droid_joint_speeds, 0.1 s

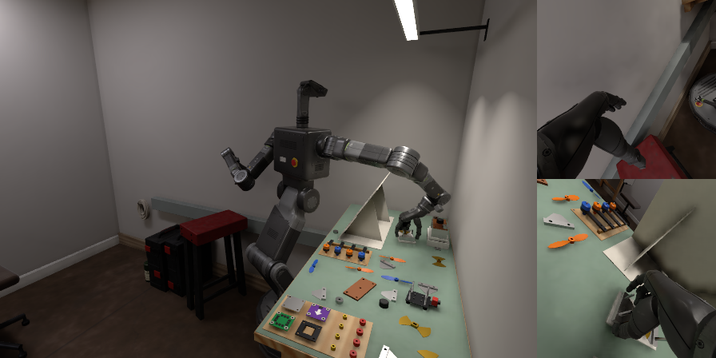R joints 70 90 -104 89 117 -83 -142, 195 -509 886, 0 0 -100, -66 75 0, 45, tips 14 5 124, 15 87 125, 6 44 70, -10 40 61, -22 39 55. L joints -47 -3 102 115 89 -103 -68, -100 491 954, 0 0 -100, -100 0 0, 96, tips 15 12 123, 21 -106 124, 4 -106 125, -13 -107 122, -28 -104 102. Torso joints 381. Base. Camera -978 -1172 1463, 52 81 -25, 84 -54 0

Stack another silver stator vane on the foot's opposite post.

[0.05, 0.06, 0.05, 0.06, -0.02, -0.09, 0.05, 0.53, 0.000, 0.000, 0.000, 0.000, 0.000, 0.000, 0.000, 0.000, 0.000, 0.001, -0.001, 0.012, -0.001, -0.001, 0.015, 0.00, 0.00, 0.00, 0.00, 0.00, 0.00, 0.00, 0.00, 0.000, 0.000, 0.000, 0.000, 0.000, 0.000, 0.000, 0.000, 0.000, 0.000, 0.000, 0.000, 0.000, 0.000, 0.000, 0.000, 0.000, 0.000, 0.00]
